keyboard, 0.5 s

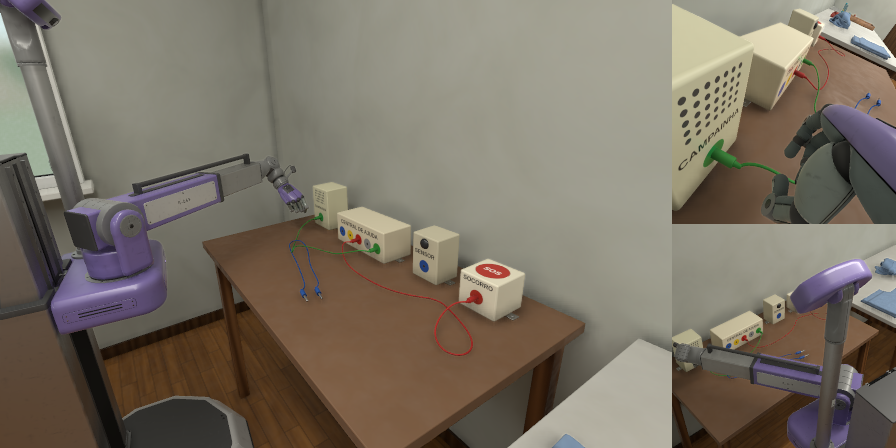R -158 468 1433, 26 95 16, 55 -1 -83, 7, tips 17 30 104, 18 66 105, 6 36 86, -9 31 78, -18 32 70. Base. Camera 549, -2 34 94, 100 5 0

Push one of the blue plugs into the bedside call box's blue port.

> d1 s1 x1 B -4 33 0.0
